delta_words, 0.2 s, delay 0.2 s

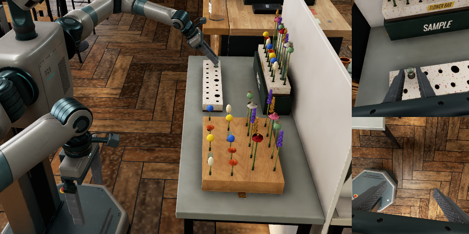R -231 739 672, 0 100 0, -17 0 -99, 128. L 180 854 1660, 65 76 -5, -7 0 -100, 31. Base. Camera 926, -1 58 81, 100 1 0

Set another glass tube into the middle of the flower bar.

R right 0 L left 10 up 5 B500500500
